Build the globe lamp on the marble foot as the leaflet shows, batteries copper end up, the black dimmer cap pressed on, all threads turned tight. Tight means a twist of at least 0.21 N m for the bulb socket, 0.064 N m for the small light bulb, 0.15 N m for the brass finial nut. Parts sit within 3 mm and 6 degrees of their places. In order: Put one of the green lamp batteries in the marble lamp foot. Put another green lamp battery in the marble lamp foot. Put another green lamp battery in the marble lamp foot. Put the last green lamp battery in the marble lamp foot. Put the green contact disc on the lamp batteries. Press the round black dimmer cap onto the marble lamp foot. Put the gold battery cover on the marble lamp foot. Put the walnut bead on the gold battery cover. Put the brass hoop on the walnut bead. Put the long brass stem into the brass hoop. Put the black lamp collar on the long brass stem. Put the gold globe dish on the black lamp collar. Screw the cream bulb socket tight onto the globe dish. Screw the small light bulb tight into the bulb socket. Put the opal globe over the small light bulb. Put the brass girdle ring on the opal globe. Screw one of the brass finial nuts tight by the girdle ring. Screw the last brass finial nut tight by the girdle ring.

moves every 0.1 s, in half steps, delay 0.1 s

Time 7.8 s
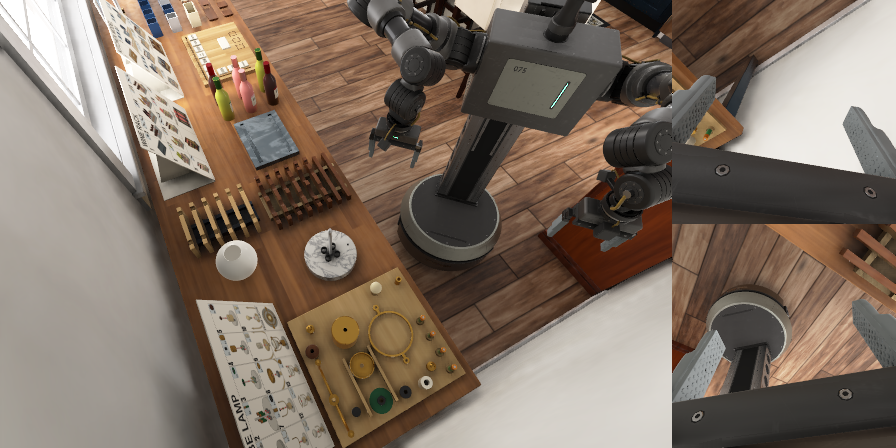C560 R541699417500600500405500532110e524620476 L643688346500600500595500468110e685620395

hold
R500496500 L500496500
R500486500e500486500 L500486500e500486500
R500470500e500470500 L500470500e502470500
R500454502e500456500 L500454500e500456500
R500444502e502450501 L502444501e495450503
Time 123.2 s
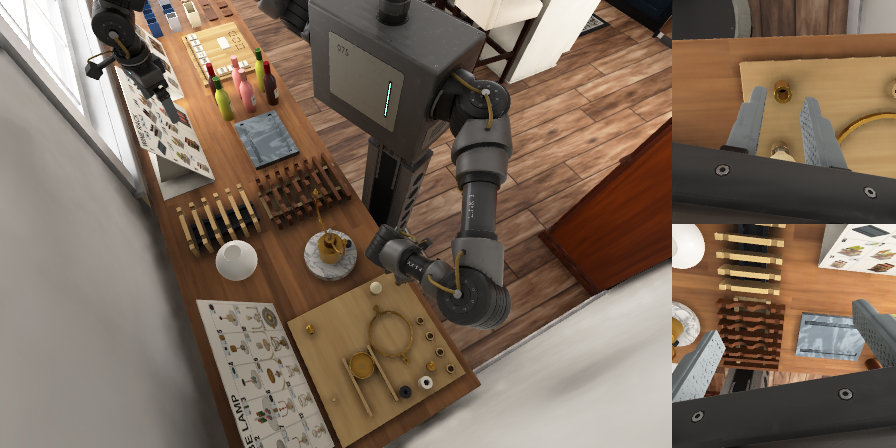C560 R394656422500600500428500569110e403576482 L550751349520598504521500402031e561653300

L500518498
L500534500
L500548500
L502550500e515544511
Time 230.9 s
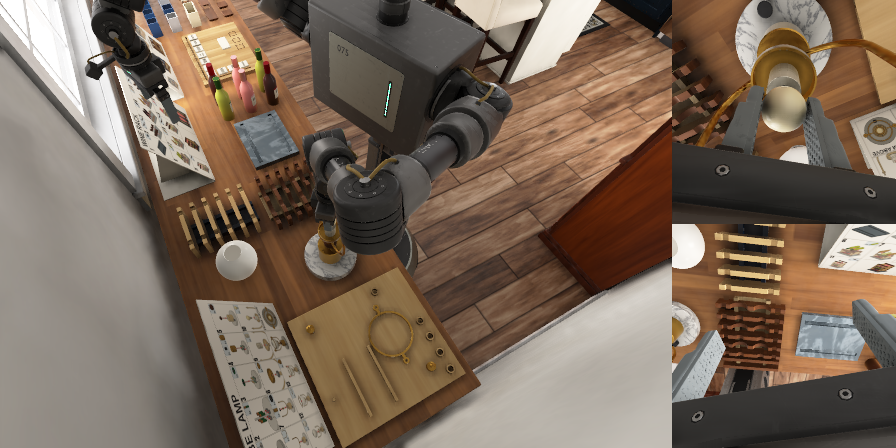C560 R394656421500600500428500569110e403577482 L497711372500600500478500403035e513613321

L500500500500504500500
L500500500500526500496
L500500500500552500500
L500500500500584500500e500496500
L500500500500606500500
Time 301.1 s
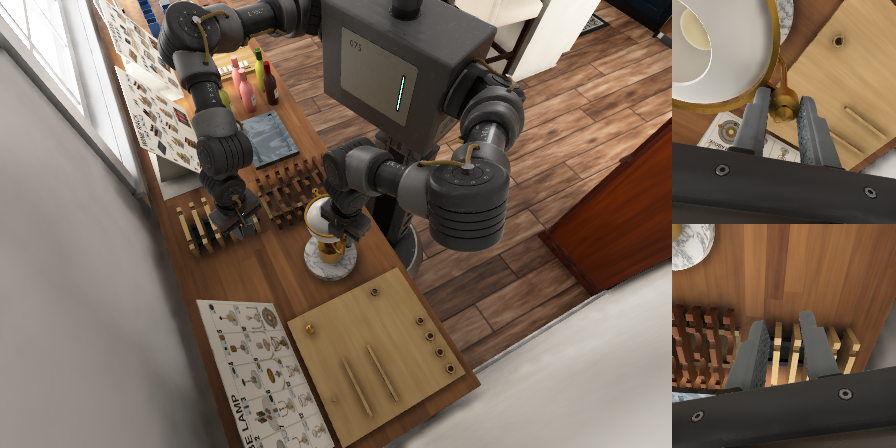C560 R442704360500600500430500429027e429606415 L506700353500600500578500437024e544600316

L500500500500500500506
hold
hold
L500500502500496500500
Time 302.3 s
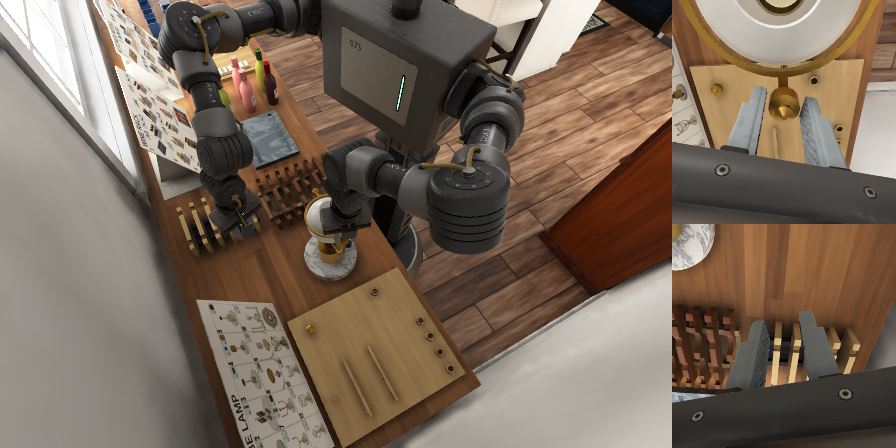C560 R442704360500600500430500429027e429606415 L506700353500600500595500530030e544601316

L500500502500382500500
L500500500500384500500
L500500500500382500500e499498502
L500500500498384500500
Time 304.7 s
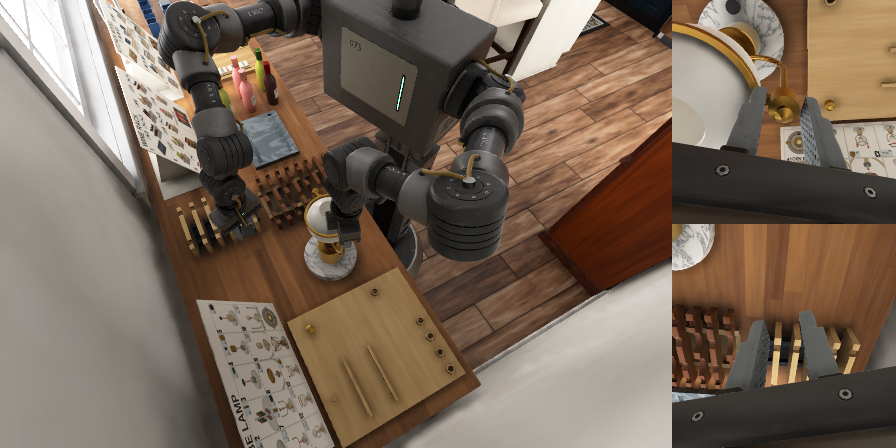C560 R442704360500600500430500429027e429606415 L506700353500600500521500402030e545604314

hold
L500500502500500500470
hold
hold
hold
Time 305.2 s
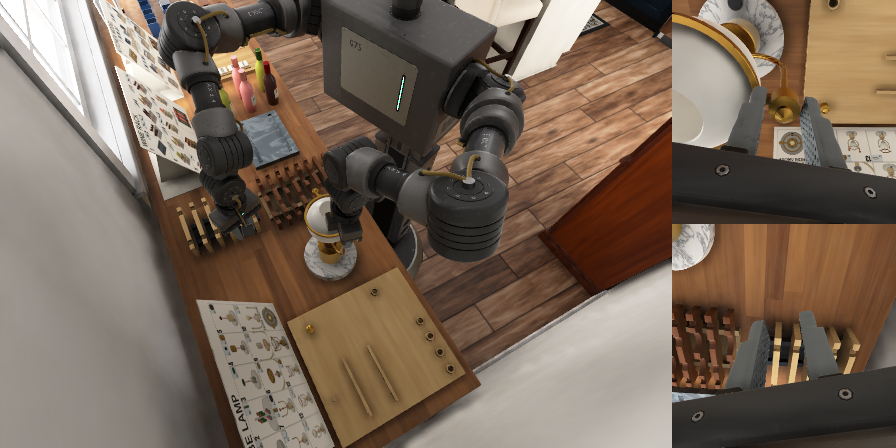C560 R442704360500600500430500429027e429606415 L506700353500600500525500403027e545604314

L500498500500504500500
L500498500500522500500
L500498500500546500500
L500498500500578500500e500494502
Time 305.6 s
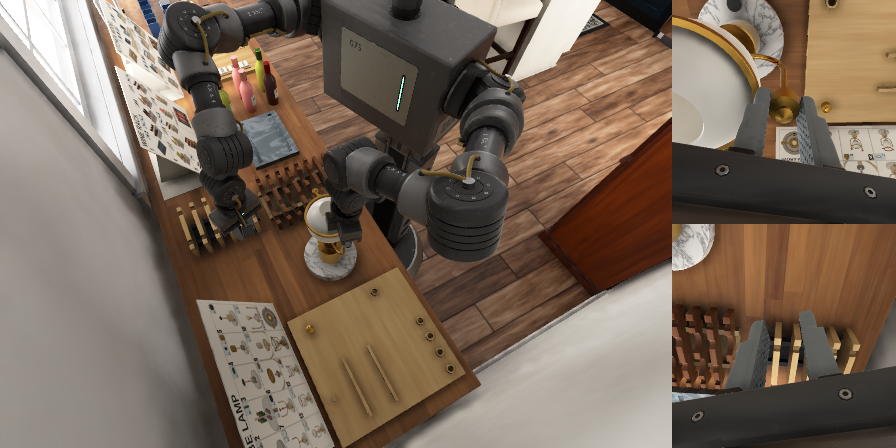C560 R442704360500600500430500429027e429606415 L506700353500600500523500403024e545604314

L500500500500600500500
L500500500500614500500
L500500500500616500500e500494502
L500500502500616500500
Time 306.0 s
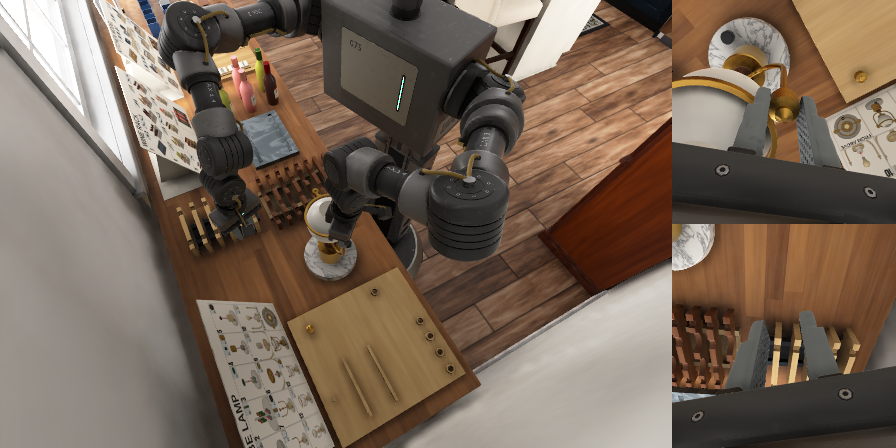C560 R442704360500600500430500429027e429606415 L506700353500600500458500409024e545604315

L500500502500614500500
L500500502500616498500
L500500502500616498500e497494503
L500500502500616500500
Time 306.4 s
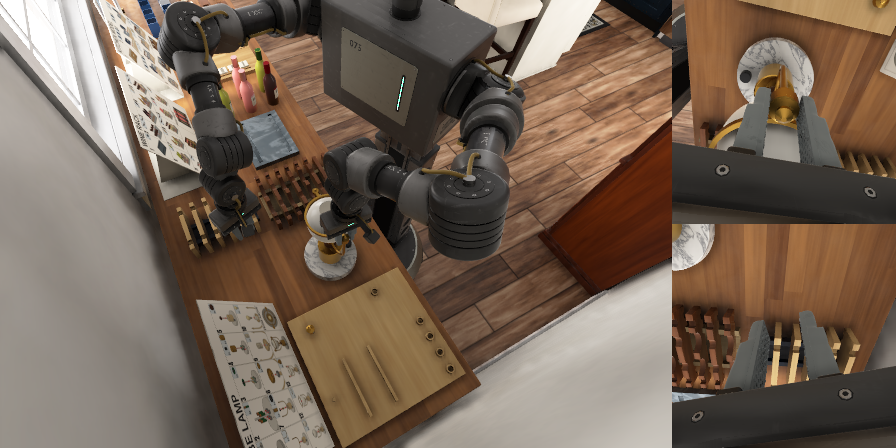C560 R442704360500600500430500429027e429606415 L506700353500600500406500466024e545603315

L500500502500616500500
L500500502502616500500e499498502
L500500502502612500500
L502498501500594500500
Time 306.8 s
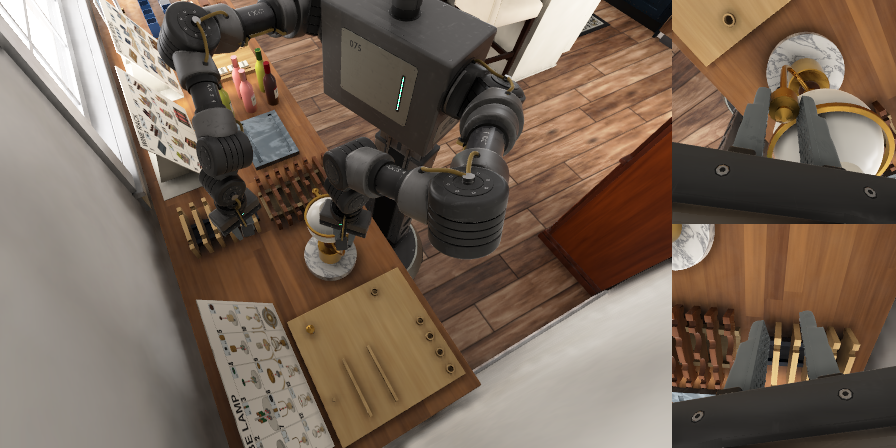C560 R442704360500600500430500429027e429606415 L506700353500600500410500544024e545603315

L502498501500572500500
L502498501500550500500
L502500501500538500500
L502500501500538500500e499494502
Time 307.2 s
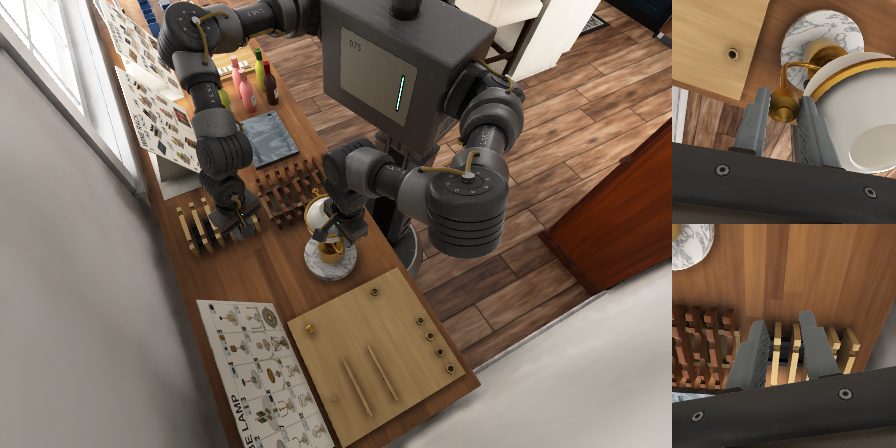C560 R442704360500600500430500429027e429606415 L506700353500600500445500584024e545603315

L502498501500546500500
L502498501500552500500
L502498500500554500500
L502498500500556500500
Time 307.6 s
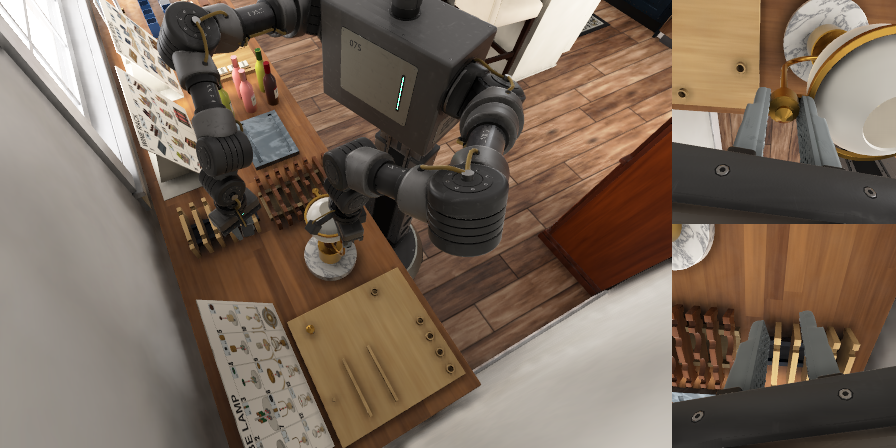C560 R442704360500600500430500429027e429606415 L506700353500600500472500596024e544602315

L502498500500556500500
L500498500500554500500
L500500500500552500500e497492505
L500500500500542500500
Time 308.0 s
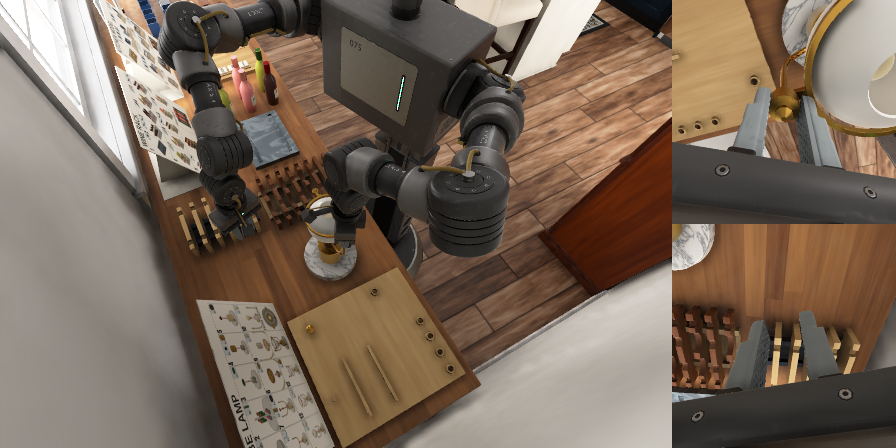C560 R442704360500600500430500429027e429606415 L506700353500600500510500600024e545602315

L500500500500494500500
hold
hold
hold
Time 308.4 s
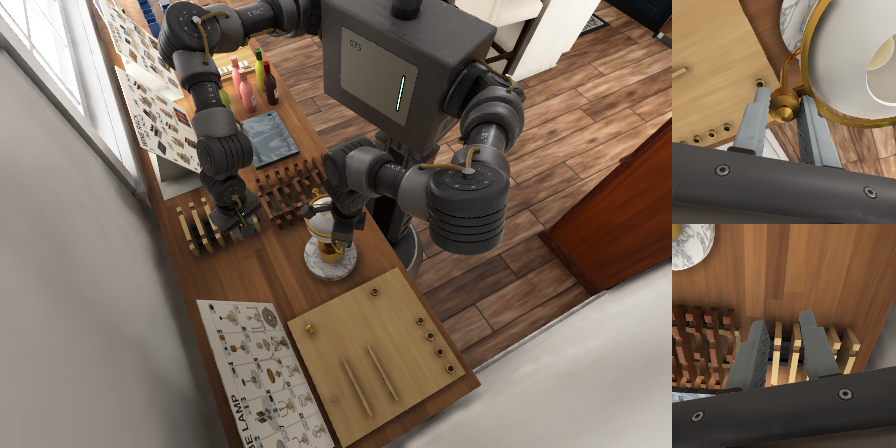C560 R442704360500600500430500429027e429606415 L506700353500600500517500599024e544602316

hold
L500500500500498500510
L500500500500498500506
hold
hold
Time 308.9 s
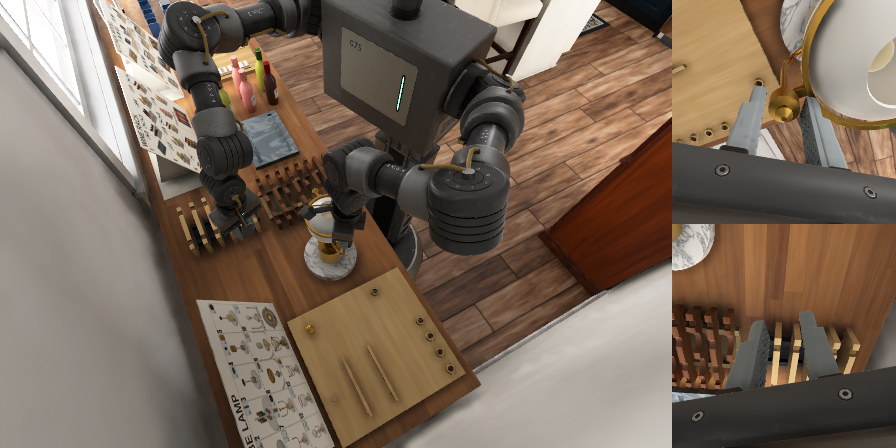C560 R442704360500600500430500429027e429606415 L506700353500600500516500599034e544602316

L500498500
L500488502
L500472500500500500507
L491452496500494500500
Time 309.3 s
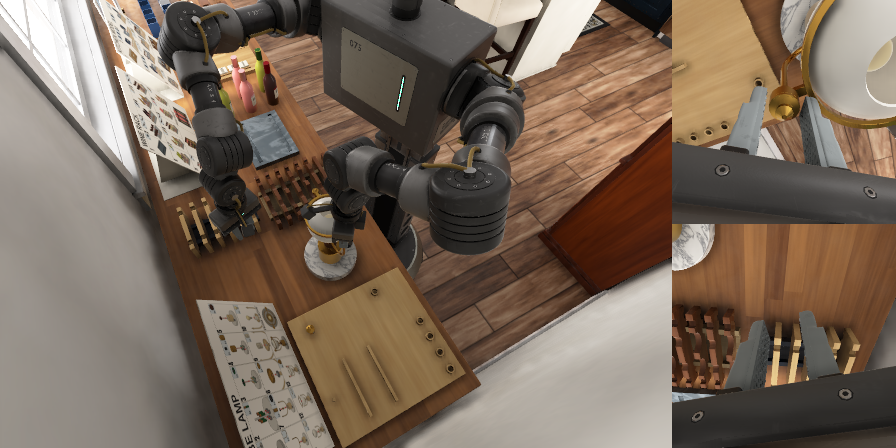C560 R442704360500600500430500429027e429606415 L506699353500600500515500599030e545601316

L477440489500486500500
L460466479500474500500
L448504472500466500500
L441536467500460500500
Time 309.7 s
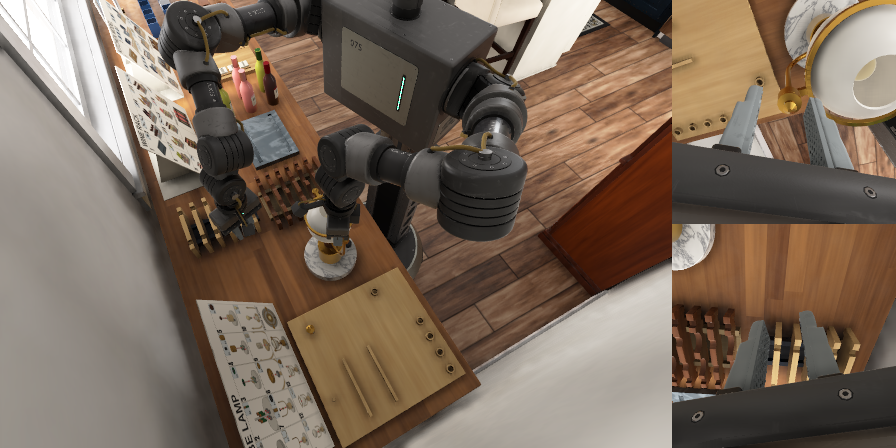C560 R442704361500600500430500429027e429606415 L501691351500600500503500600037e546595317

L438548464500458500500
L444554464500458500500
L452556464498460500500
L460558462498460500500
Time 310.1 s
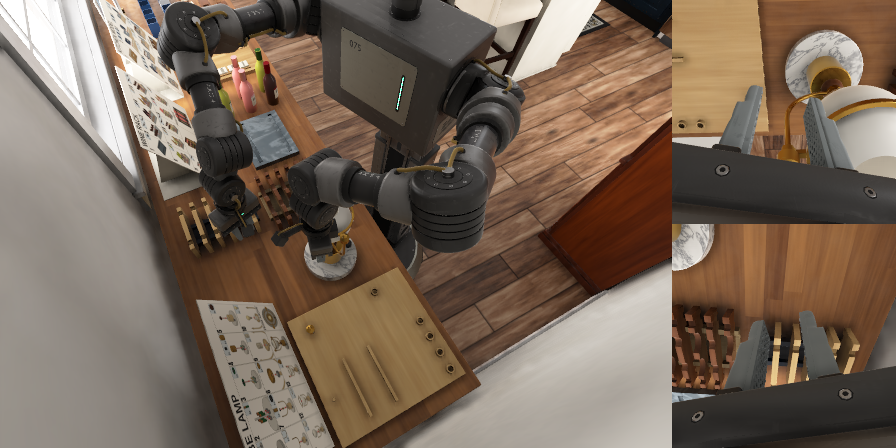C560 R442704360500600500430500429027e429606415 L489700344501600501475499597037e539603318

L466560461498458500500
L476564459499458502500
L481566457499460502500
L491570455500460502500
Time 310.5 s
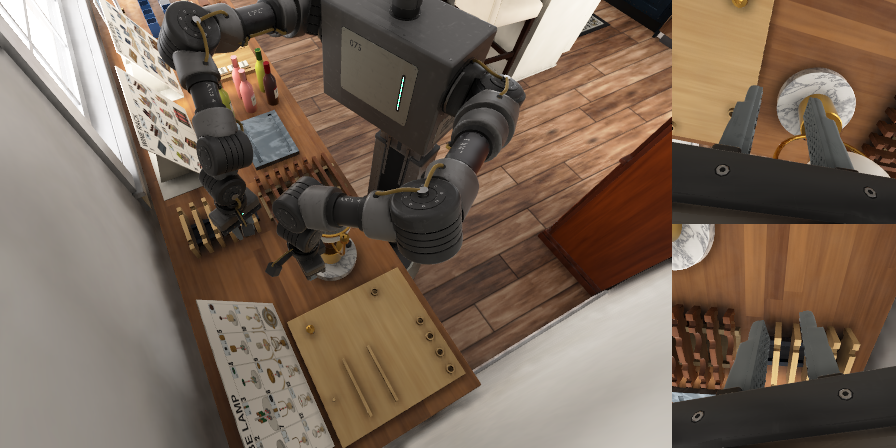C560 R442704361500600500430500429027e429606415 L483712336500600500449500586037e534614318

L497570453500460500500
L501572452498458500500
L503572454498458500500e502552493
Re500500500 L503572452498460500500e501552498
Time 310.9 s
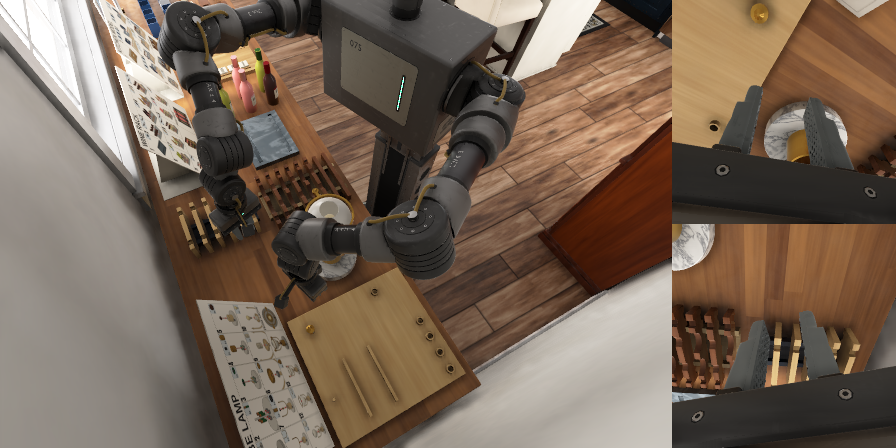C560 R442704360500600500430500429027e429606415 L482725328501600501429500571037e534626316

L503572452500460500500e500556500
L501570454500460500500e503558503
L502568456499462502500e503554503
L503562462499468502500
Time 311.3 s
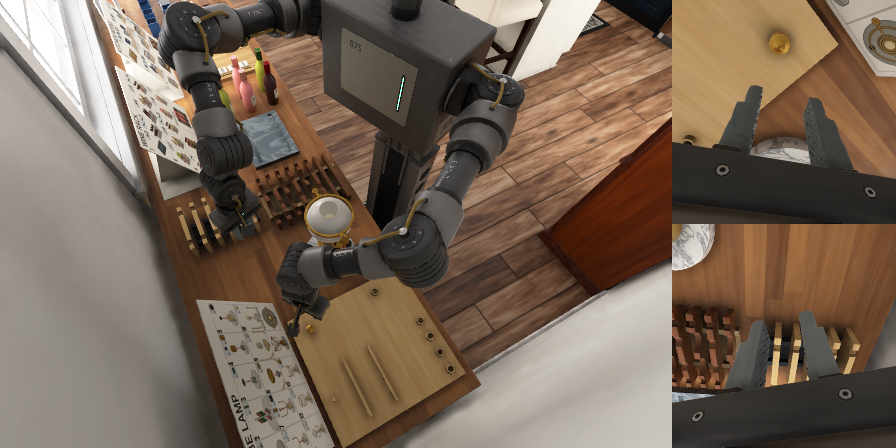C560 R442704360500600500430500429027e429606415 L482741317501600501411500545037e534637316

L503558470498474500500
L502546483
L501532494498494500500
L500516498
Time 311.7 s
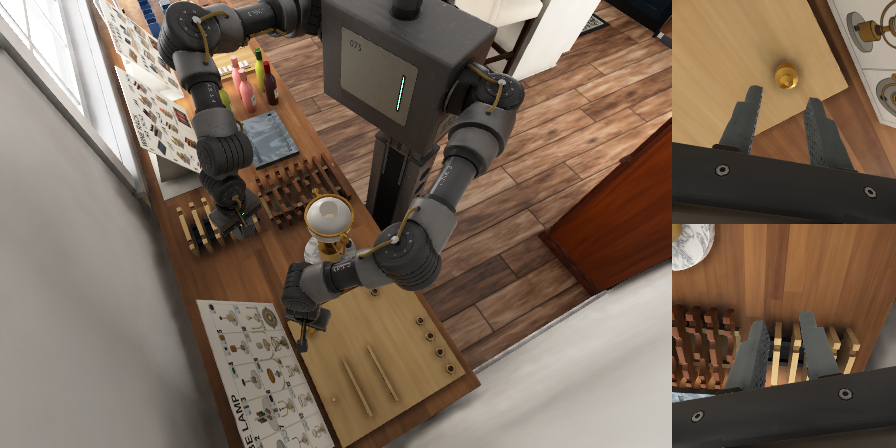C560 R442704360500600500430500429027e429606415 L483751312500600500405500531037e533646318

hold
L500500500500500500500
hold
hold
L498506500
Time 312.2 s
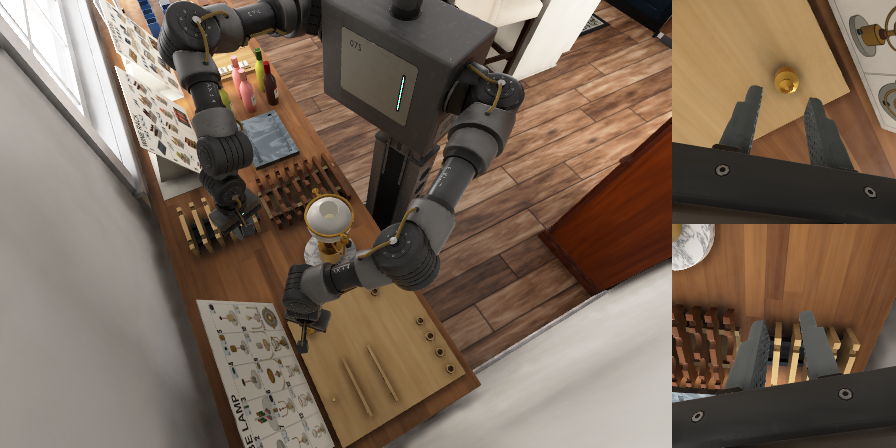C560 R442704360500600500430500429027e429606415 L483753312500600500405500531037e533648318

L498516500
L499532502
L499544502
L498548500
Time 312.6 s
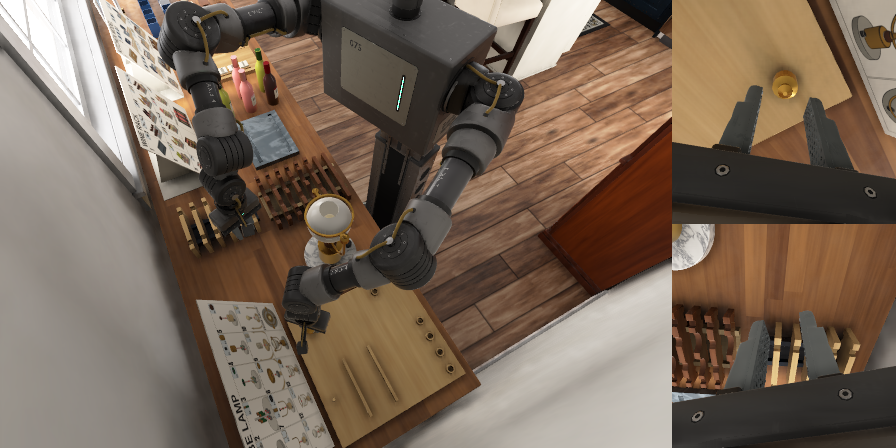C560 R442704360500600500430500429027e429606415 L482757312500600500405500531037e532650319

L498542500
L498530500
L500520500
L500508500
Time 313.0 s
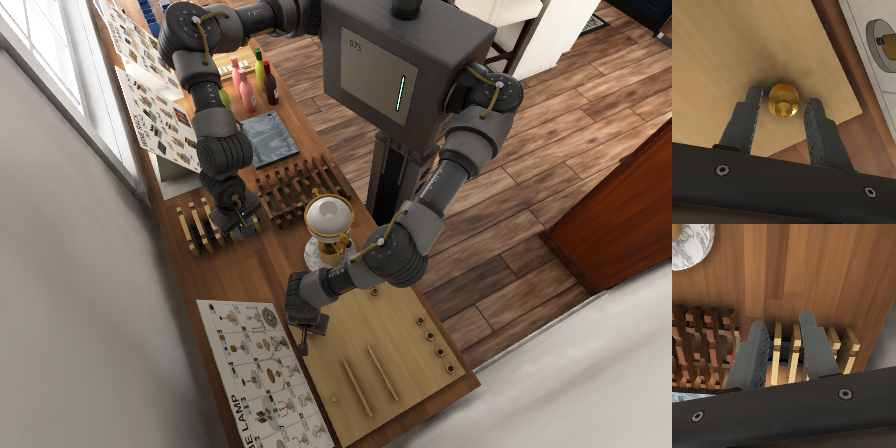C560 R442704360500600500430500429027e429606415 L482765312500600500405500531037e529657323

hold
hold
L500500500500500500463
hold
L500502500
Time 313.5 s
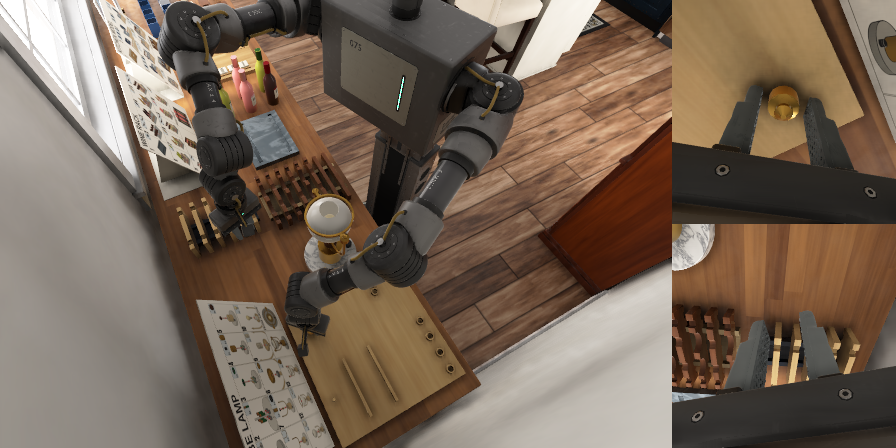C560 R442704360500600500430500429027e429606415 L482766312500600500405500531037e529658323

hold
hold
hold
L500488500
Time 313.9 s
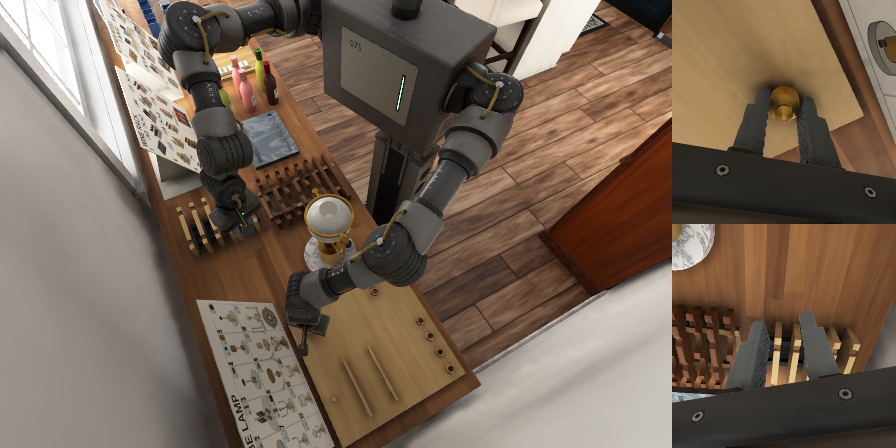C560 R442704361500600500430500429027e429606415 L482766312500600500405500531024e529658323

L500470500
L500438500
L500410500
L501390504
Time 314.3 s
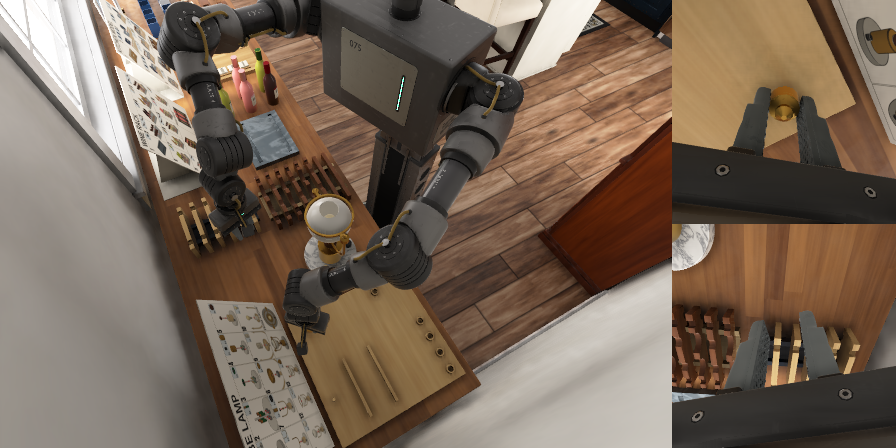C560 R442704360500600500430500429027e429606415 L482758312500600500405500531024e531653321

L502382510502496500500e518414473
L502382524502486500500
L504386540502476500500
L504394557502466500500
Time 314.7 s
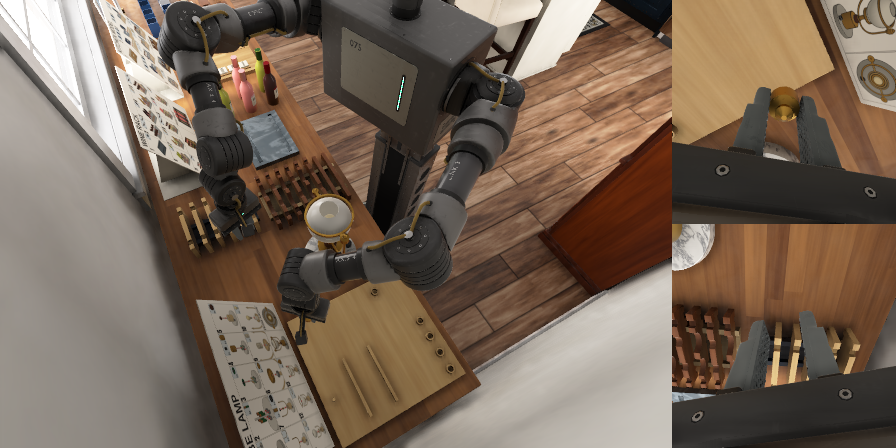C560 R442704360500600500430500429027e429606415 L482735315499600500403499525024e535637315

L503402565501462498500e507440496
L502404569500458498500e497430505
L503406571500458498500e493414512
L503408573502458500500e488414519
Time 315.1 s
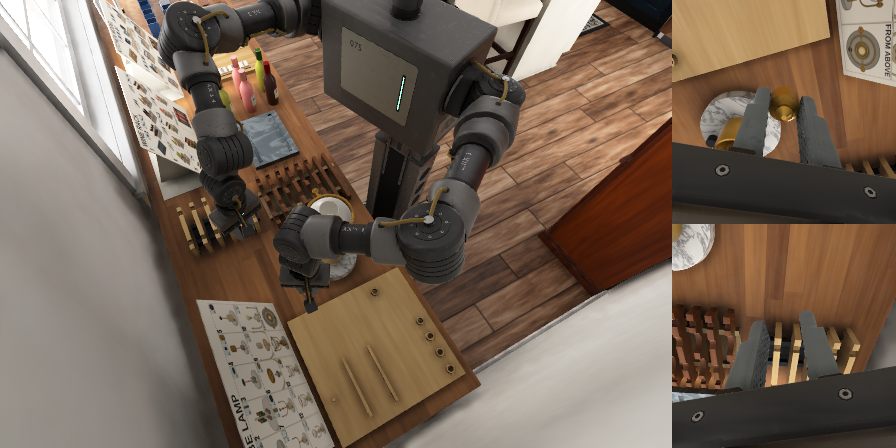C560 R442704360500600500430500429027e429606415 L483715328499600499400499499024e538625314

L503408573502458500500e489414523
L504410575502458500500e488418528
L504416577501458498500e487426530
L505426581501458498500e484428537
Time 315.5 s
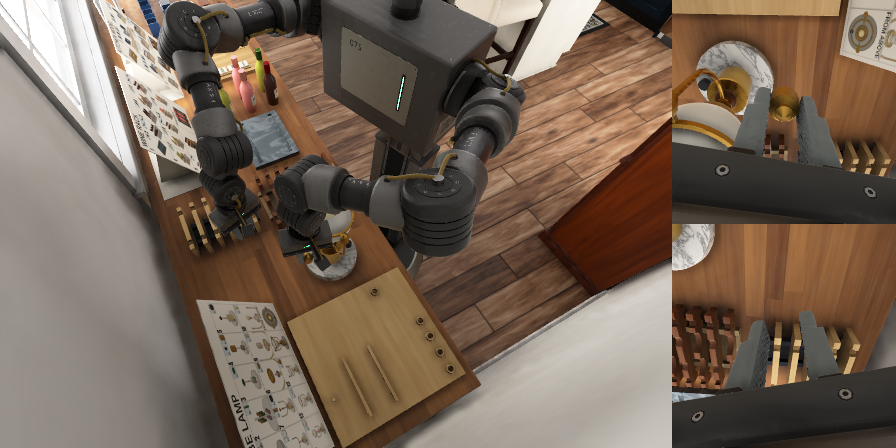C560 R442704360500600500430500429027e429606415 L484697342499600499404499471024e536607318

L503436588501458498500e480436538
L505450596502458500500e476452537
L504462602502458500500
L506474608502458500500
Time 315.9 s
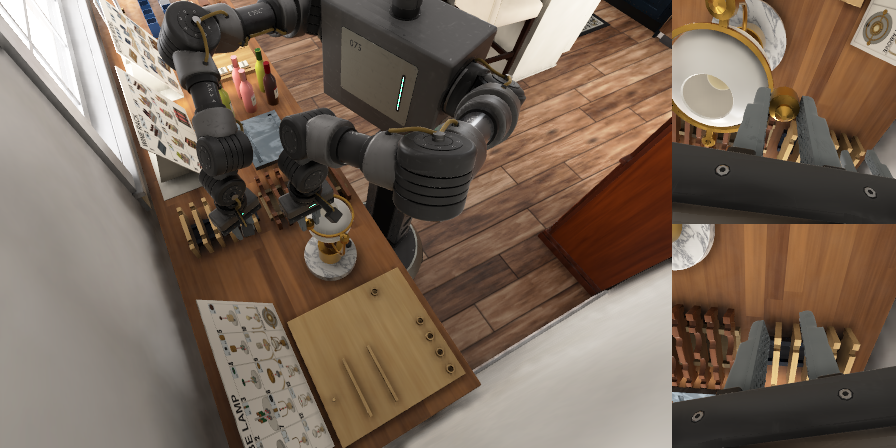C560 R442704360500600500430500429027e429606415 L485686359499600500416499445024e533595325

L507484612501458498500
L505492612502460500500
L504500608502462500500
L504520585500470500500
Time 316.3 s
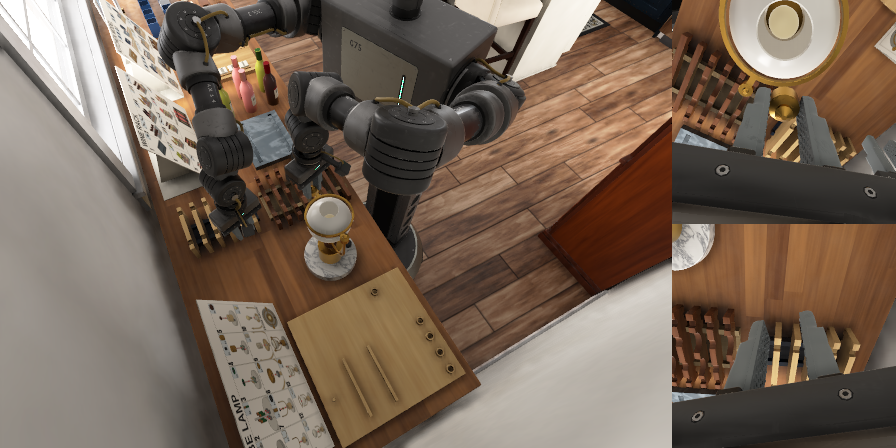C560 R442704360500600500430500429027e429606415 L486683381500600500435500424024e523593334

L504540557500480500500
L503542528502490500500e471526517
L502530508502496500500
L502516500
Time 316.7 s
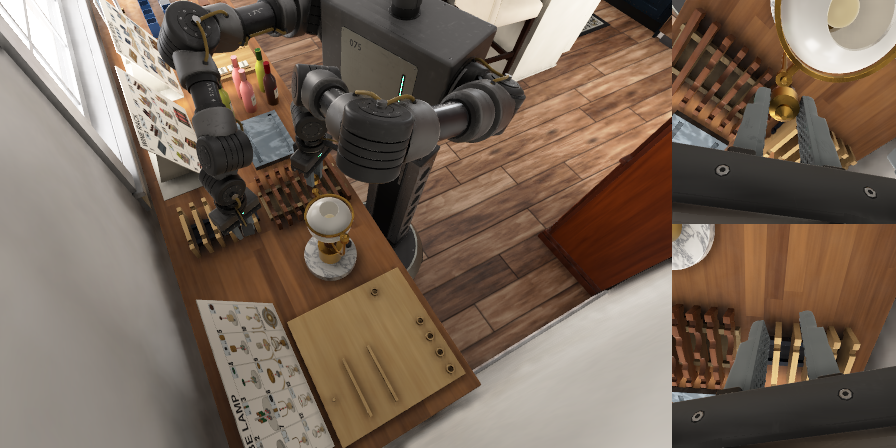C560 R442704361500600500430500429027e429606415 L487689391500600500445500416024e514597341

hold
hold
hold
hold
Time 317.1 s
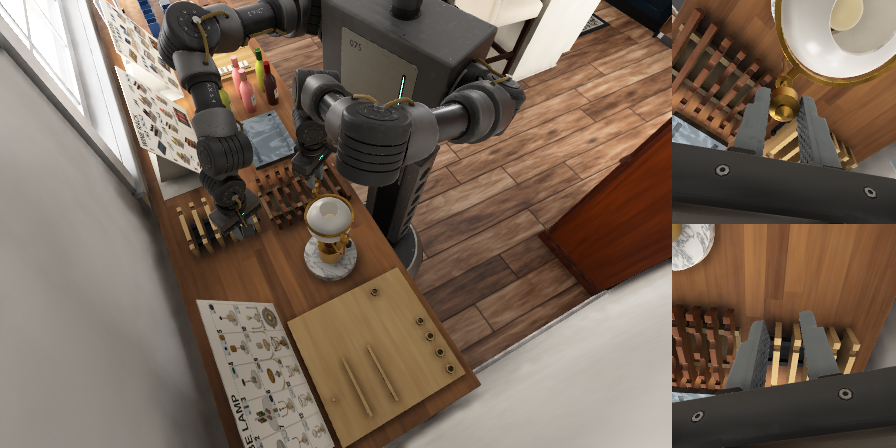C560 R442704360500600500430500429027e429606415 L487691391500600500445500416024e513598341

hold
L500500498
L500502500
L500506500
L500510502
